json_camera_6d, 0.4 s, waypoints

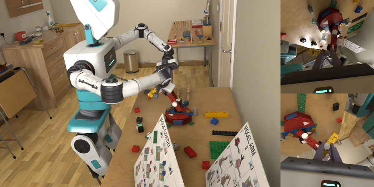R 114 -19 1454, 3 23 97, -84 -52 15, 26. L 146 -48 1516, -13 86 -49, 85 -15 -50, 26. Base. Camera 1607, -10 -90 -42
{"right": {"position": [0.114, -0.019, 1.454], "rotation": [-0.541, 0.822, -0.179, -0.841, -0.522, 0.145], "gripper": 0.026}, "left": {"position": [0.146, -0.048, 1.516], "rotation": [0.507, 0.480, 0.716, 0.853, -0.155, -0.499], "gripper": 0.026}, "base": [0.000, 0.000, 0.000]}

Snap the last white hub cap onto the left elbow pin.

{"right": {"position": [0.117, -0.022, 1.459], "rotation": [-0.542, 0.821, -0.180, -0.840, -0.522, 0.145], "gripper": 0.021}, "left": {"position": [0.143, -0.046, 1.511], "rotation": [0.507, 0.476, 0.719, 0.853, -0.156, -0.498], "gripper": 0.020}, "base": [0.000, 0.000, 0.000]}
